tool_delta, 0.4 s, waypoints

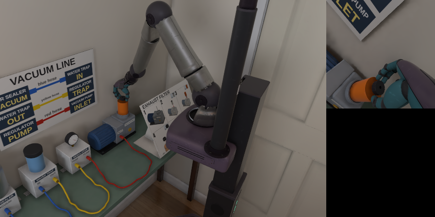R -171 777 1288, 10 98 17, -85 0 52, 36, tips 15 21 124, 24 72 125, 6 72 125, -10 41 58, -22 41 53. Base. Camera 1015, 3 54 84, 100 -6 0

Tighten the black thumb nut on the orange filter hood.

R498500489494503503507t500497500i500504500m500504501r500499507l501499505 B500500501
